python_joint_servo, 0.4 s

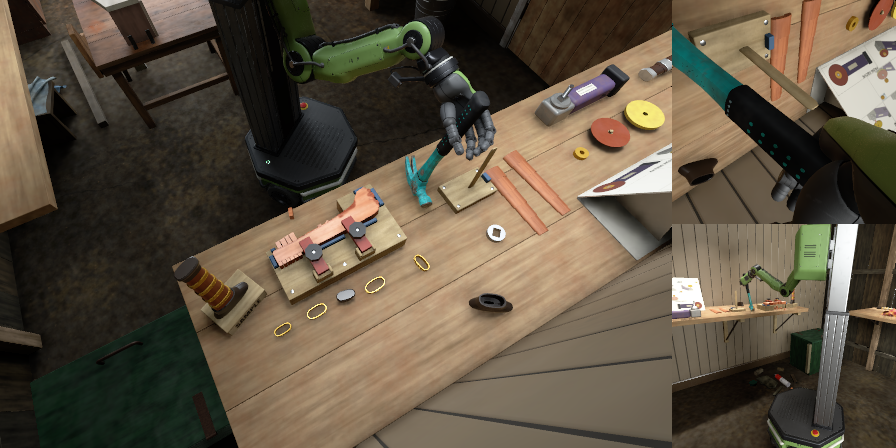R joints 32 27 92 -68 -83, 657 -455 1059, 43 -88 -21, 72 47 -51, 19, tips 15 30 125, 21 64 126, 4 64 125, -12 64 121. Torso joints 726. Base. Camera 605 -943 1623, -18 39 -90, 92 40 -1
arm.servo_j([0.565, 0.472, 1.605, -1.195, -1.441])
arm.gripper.move(0.019)
arm.move_thumb(0.015, 0.030, 0.125)
arm.move_index(0.021, 0.064, 0.126)
arm.move_middle(0.004, 0.064, 0.125)
arm.move_ring(-0.012, 0.064, 0.121)
torso.move(0.726)
base.move(0.000, 0.000, 0.000)

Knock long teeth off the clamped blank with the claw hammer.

arm.servo_j([0.573, 0.482, 1.581, -1.189, -1.424])
arm.gripper.move(0.020)
